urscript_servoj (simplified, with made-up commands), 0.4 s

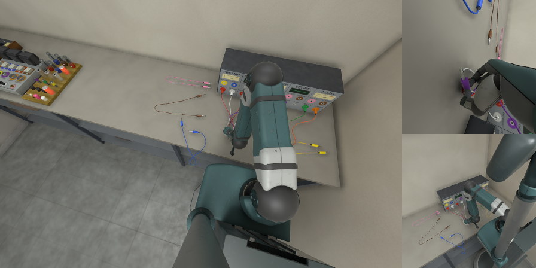R joints -17 67 130 -58 -57, 444 97 864, 42 -40 -82, 50 85 -15, 2, tips 18 35 106, 18 59 109, 7 45 63. Torso joints 827. Base. Camera -3 189 1756, 40 11 -91, 26 -96 0
servoj([-0.2966, 1.1637, 2.2616, -1.0149, -0.9869])
rq_move(249)
set_thumb([0.018, 0.035, 0.106])
set_index([0.018, 0.059, 0.109])
set_middle([0.007, 0.045, 0.063])
set_torso([0.827])
set_base([0.000, 0.000, 0.0000])

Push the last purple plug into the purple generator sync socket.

servoj([-0.2970, 1.1314, 2.2662, -0.8658, -0.6978])
rq_move(254)
set_thumb([0.019, 0.045, 0.102])
set_index([0.020, 0.048, 0.103])
set_base([0.000, 0.000, 0.0003])
